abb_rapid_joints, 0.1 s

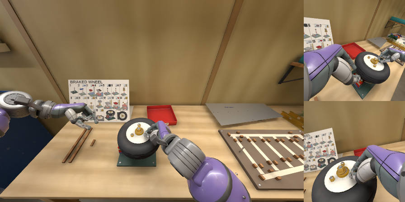R joints 40 22 -41 135 1 -77 87, 451 20 988, 30 66 -69, 94 -33 9, 0, tips 17 40 123, 17 55 125, 7 45 63, -10 43 56. L joints 64 74 -40 97 128 -62 -4, 454 247 1046, -32 -67 -67, -90 43 0, 9, tips 15 -30 125, 15 -64 125, 6 -44 74, -10 -40 66. Torso joints 455. Base. Head 0 34. Camera 164 0 1359, 83 0 -56, 0 -100 0
T_ROB_R: MoveAbsJ [40.3,21.6,-41.4,134.8,0.7,-77.3,87.2], vmax, fine, tool0;
T_ROB_R: g_MoveTo 0.0;
T_ROB_R: Set_thumb [17.3,40.0,122.9];
T_ROB_R: Set_index [17.0,55.5,125.1];
T_ROB_R: Set_middle [6.8,44.8,62.8];
T_ROB_R: Set_ring [-10.4,42.6,56.0];
T_ROB_L: MoveAbsJ [63.5,73.8,-39.6,96.5,128.4,-61.8,-3.6], vmax, fine, tool0;
T_ROB_L: g_MoveTo 9.1;
T_ROB_L: Set_thumb [14.8,-29.7,124.5];
T_ROB_L: Set_index [15.1,-63.8,125.0];
T_ROB_L: Set_middle [6.0,-43.8,74.4];
T_ROB_L: Set_ring [-9.9,-40.0,66.0];
Set_torso [454.7];
Set_base [0.0,0.0,0.0];
Set_head [0.1,34.4];

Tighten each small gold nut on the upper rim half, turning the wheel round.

T_ROB_R: MoveAbsJ [39.5,17.0,-44.1,134.6,-9.1,-83.6,90.7], vmax, fine, tool0;
T_ROB_R: g_MoveTo 0.3;
T_ROB_R: Set_thumb [18.4,61.1,113.6];
T_ROB_R: Set_index [20.6,31.5,113.5];
T_ROB_R: Set_middle [6.8,44.8,63.1];
T_ROB_R: Set_ring [-10.4,42.0,56.1];
T_ROB_L: MoveAbsJ [63.7,73.7,-39.5,96.4,128.4,-61.9,-3.5], vmax, fine, tool0;
T_ROB_L: g_MoveTo 8.9;
T_ROB_L: Set_thumb [14.3,-29.1,124.4];
T_ROB_L: Set_index [14.7,-64.3,125.0];
T_ROB_L: Set_middle [5.8,-44.0,74.0];
T_ROB_L: Set_ring [-9.9,-40.0,66.1];
Set_base [0.1,-0.1,0.0];
